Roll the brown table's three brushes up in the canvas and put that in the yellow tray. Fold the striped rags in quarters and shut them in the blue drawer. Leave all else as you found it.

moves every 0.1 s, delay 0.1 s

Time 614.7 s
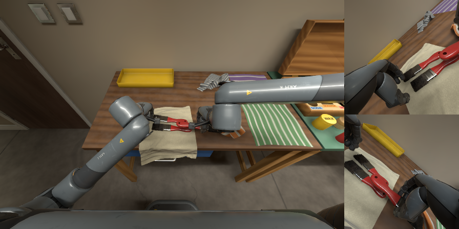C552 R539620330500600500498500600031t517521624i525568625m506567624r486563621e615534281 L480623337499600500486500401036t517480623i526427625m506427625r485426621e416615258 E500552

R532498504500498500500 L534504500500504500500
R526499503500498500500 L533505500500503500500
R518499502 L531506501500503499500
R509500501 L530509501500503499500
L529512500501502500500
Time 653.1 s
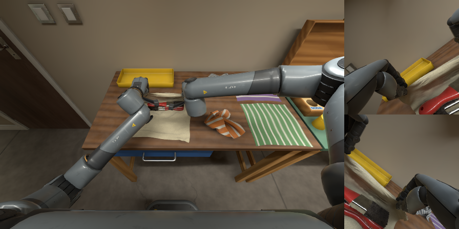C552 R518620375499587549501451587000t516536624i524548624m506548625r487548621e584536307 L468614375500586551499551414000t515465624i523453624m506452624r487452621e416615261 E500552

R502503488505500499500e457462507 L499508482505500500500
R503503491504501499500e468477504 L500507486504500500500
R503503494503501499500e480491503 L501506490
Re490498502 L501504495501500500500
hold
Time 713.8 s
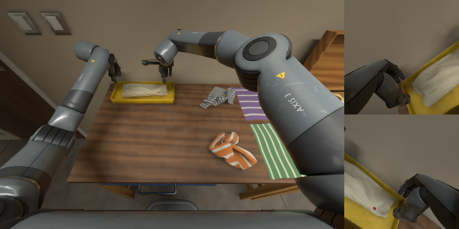C552 R492610403500600500501500600040t517518624i526575625m506575624r485575621e548537314 L424610404500600501499501400041t517482624i526425624m506425625r485425621e414589295 E500552

R501494498 L500494498
R500499499
hold
L500500500
R502500499t500498500i500503500m500502500r500503500 L502499499t500502500i500498500m500497500r500497500
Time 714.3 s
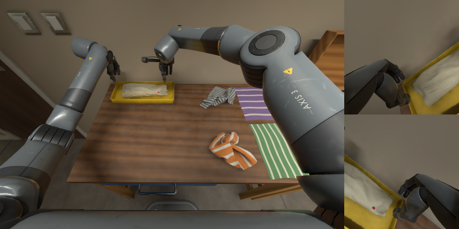C552 R492609402500600500501500600040t517518624i526575625m506575624r485575621e549536314 L424609403500600500499500400041t517482624i526425624m506425625r485425621e413588294 E500552

R510499496t500495500i501505500m500505500r500505500 L509498495t500505500i500495500m500495500r500495500
R520497492 L517498489
R530496487 L527497483t500503500
R537495484r500501500 L534496479
R540496482e536478491 L537495478
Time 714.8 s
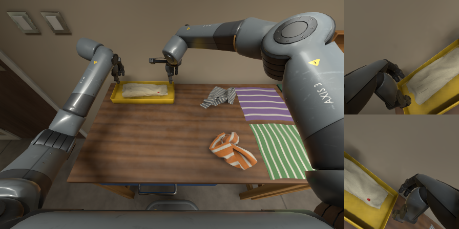C552 R505607397500600501501499600050t517514624i527579625m506580624r484580621e562528312 L435607396500600501499501400050t517486624i527420624m506420625r484420621e414593291 E500552

R540497482e534479488 L537497478
R539498482 L537498479e505509496
R539498481 L537498479
R539498481 L537498479
R539499481 L537499478
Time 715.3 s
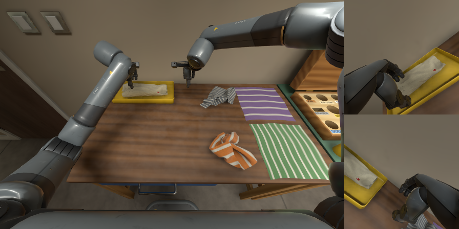C552 R526606386500600501501499600050t517514624i527579625m506580624r484580621e581519304 L455606384500600501499501400050t517487624i527420624m506420625r484420621e418598288 E500552

R539499481 L537499478
R539500480 L537499479
R538501479 L537500479
R538501479 L537501479
R538501479e526496475 L538502479
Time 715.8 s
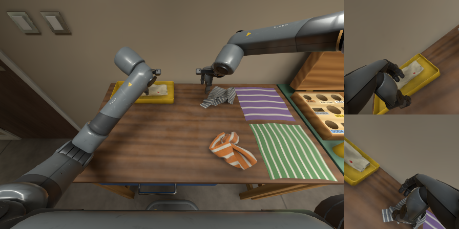C552 R547606375500600501501499600050t517514624i527579625m506580624r484580621e598516292 L476606372500600501499501400050t517487624i527420624m506420625r484420621e425603288 E500552

R537501479 L538502479
R537502479 L537501480
R537503478e530510469 L537502480
R537504477e528511467 L538503479
R538504477e524510466 L538503479
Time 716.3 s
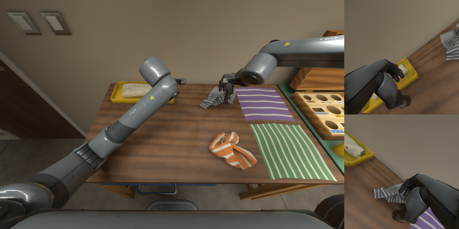C552 R567608363500600501501499600050t517514624i527579625m506580624r484580621e613518275 L496608361501600500499500400050t517487624i527420624m506420625r484420621e435605288 E500552

R536504477e522513464 L537504479e518500504
R536505476e520515462 L537504480e512494509
R536505476 L537505480e508489513
R535505477 L536505481e509487513
R528505481 L529504485e508489512
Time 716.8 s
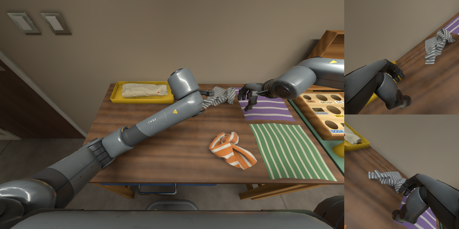C552 R587610350500600501501499600050t517514624i527579625m506580624r484580621e623525254 L517610350500600500499500400050t517487624i527420624m506420625r484420621e442602292 E500552

R518503488 L519502490500500500500e505490510
R509502494 L509502495e502494506
hold
hold
hold
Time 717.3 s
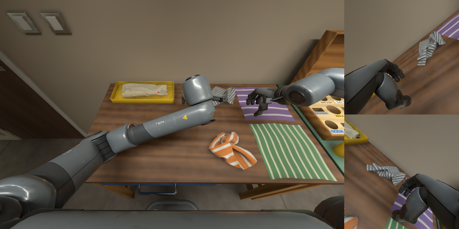C552 R592611346500600501501499600050t517514624i527579625m506580624r484580621e624526248 L522611347500600500499500400050t517487624i527420624m506420625r484420621e443599295 E500552

B499500500
B491500500
B477500500
B462500500
B451500499
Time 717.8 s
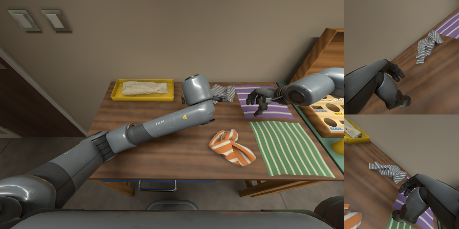C553 R592612346500600500501500600050t517514624i527579625m506580624r484580621e624526247 L522612346500600499499499400050t517487624i527420624m506420625r484420621e443599293 E500552

B446500499
B448500499
B456500500
B470500500
B486500500
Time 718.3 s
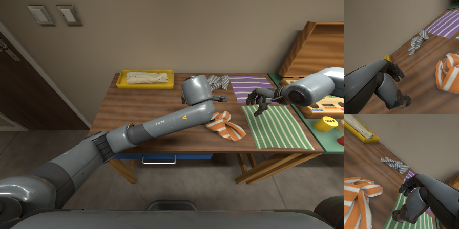C552 R592611347500600501501499600050t517513624i527579625m506580624r484580621e624526250 L522610348500600501499501400050t517487624i527420624m506420625r484420621e443599297 E500552

hold
hold
hold
hold
L500498497
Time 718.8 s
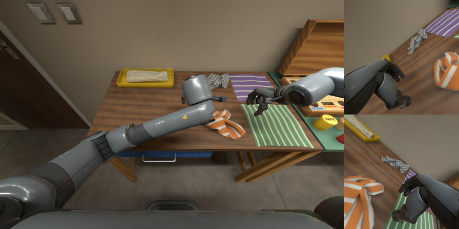C552 R592611346500600500501500600050t517514624i527579625m506580624r484580621e624526248 L522611347500600500499500400050t517487624i527420624m506420625r484420621e443599295 E500552

hold
hold
hold
hold
L506499502497499499500t500497500i500502500m500502500r500502500e504493506
